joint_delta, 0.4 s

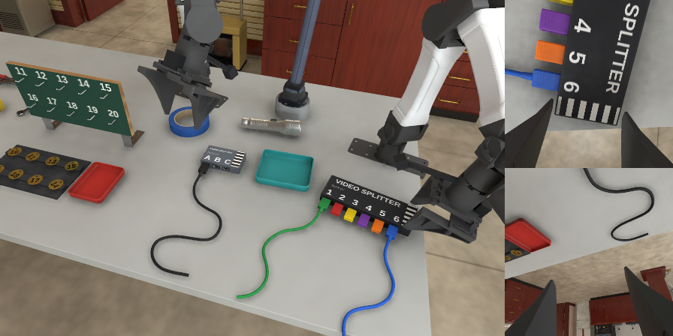R joints 40 14 75 68 116 38, 392 -88 996, 56 -11 -82, 9 99 -7, 75. L joints -39 4 123 60 80 49, 265 385 839, 1 -21 -98, -100 3 -2, 75. Camera 853 299 1419, -65 -32 -69, -47 88 2

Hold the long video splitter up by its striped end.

L505518536445500504500
